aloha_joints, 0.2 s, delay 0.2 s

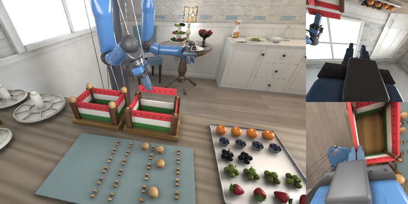R joints 21 -13 135 15 -104 -35, 387 -273 175, 36 13 -92, 34 -94 0, 7. L joints 22 -13 102 90 -80 89, 452 130 202, 54 -84 0, 84 54 0, 24. Torso joints 765. Base. Camera 768 -806 539, -46 68 -57, 83 55 -1
[0.385, -0.223, 1.772, 1.573, -1.389, 1.548, 0.25, 0.363, -0.234, 2.355, 0.259, -1.807, -0.610, 0.07, 0.765, 0.000, 0.000, 0.000]

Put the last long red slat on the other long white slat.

[0.384, -0.223, 1.772, 1.573, -1.388, 1.548, 0.25, 0.371, -0.238, 2.340, 0.265, -1.787, -0.619, 0.00, 0.765, 0.000, 0.000, 0.000]
